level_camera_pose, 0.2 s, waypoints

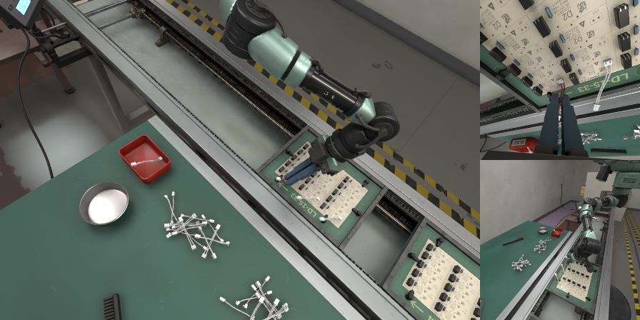R 188 579 287, -49 87 -10, 20 0 -98, 4. Camera 604, 9 86 50, 99 -11 0
R547645322451587490520500402004

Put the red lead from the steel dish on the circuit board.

R547645322451587489521500402000
